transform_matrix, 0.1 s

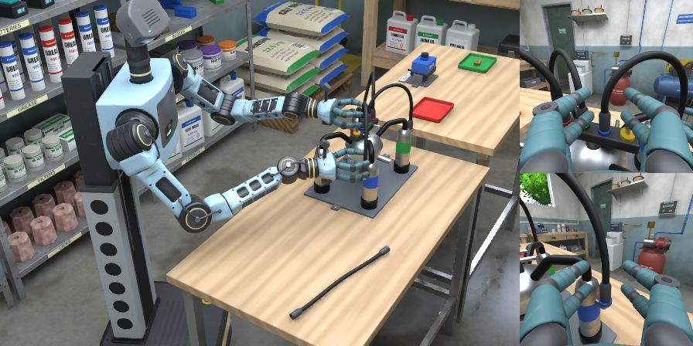R 689 -27 186, 98 19 1, 19 -98 2, 43, tips 19 -31 131, 19 29 131, -19 29 131, -19 -29 131. L 685 144 256, 97 -26 -1, -26 -97 1, 44, tips 19 31 131, 19 -29 131, -19 -25 130, -19 29 131. Base. Camera 609 -1632 1179, -12 84 -54, 99 11 -5
right matrix: -0.011 0.192 0.981 0.689 0.019 -0.981 0.192 -0.027 1.000 0.021 0.007 0.186; gripper: 0.043; thumb: 0.019 -0.031 0.131; index: 0.019 0.029 0.131; middle: -0.019 0.029 0.131; ring: -0.019 -0.029 0.131
left matrix: 0.010 -0.257 0.966 0.685 0.009 -0.966 -0.257 0.144 1.000 0.012 -0.008 0.256; gripper: 0.044; thumb: 0.019 0.031 0.131; index: 0.019 -0.029 0.131; middle: -0.019 -0.025 0.130; ring: -0.019 0.029 0.131
base: 0.000 0.000 0.000

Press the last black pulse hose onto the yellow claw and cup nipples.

right matrix: -0.013 0.192 0.981 0.689 0.019 -0.981 0.193 -0.027 1.000 0.021 0.009 0.186; gripper: 0.045; index: 0.019 0.030 0.131; middle: -0.019 0.030 0.131; ring: -0.019 -0.031 0.131
left matrix: 0.010 -0.256 0.967 0.685 0.009 -0.967 -0.256 0.145 1.000 0.011 -0.007 0.256; gripper: 0.045; index: 0.019 -0.031 0.131; middle: -0.019 -0.033 0.131; ring: -0.019 0.030 0.131
